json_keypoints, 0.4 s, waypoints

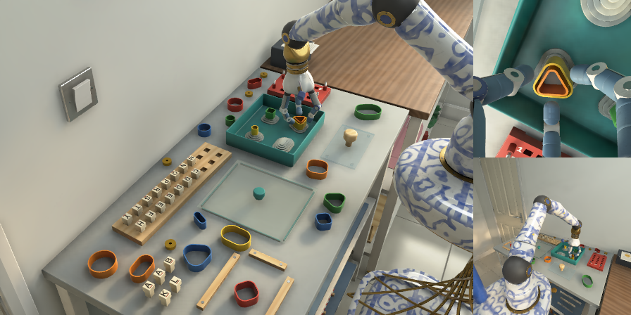R 535 -33 46, -16 1 -99, 99 -2 -16, 41, tips 0 -29 147, 25 14 146, -25 14 147. Base. Camera 129 1099 864, 37 -68 -64, -87 -49 2
{"arm": {"points": [554.5, -34.1, 164.3, 505.1, -32.8, 50.7, 565.6, -33.7, 41.0], "thumb": [0.0, -28.5, 146.7], "index": [24.8, 14.3, 146.4], "middle": [-25.2, 13.9, 146.6]}, "base": [0.0, 0.0, 0.000]}

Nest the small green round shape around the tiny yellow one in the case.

{"arm": {"points": [607.4, -5.4, 200.8, 570.2, 6.8, 83.3, 627.6, -15.6, 79.0], "thumb": [0.0, -28.6, 146.7], "index": [24.5, 15.1, 146.3], "middle": [-25.3, 14.0, 146.1]}, "base": [-0.1, 0.0, 0.000]}
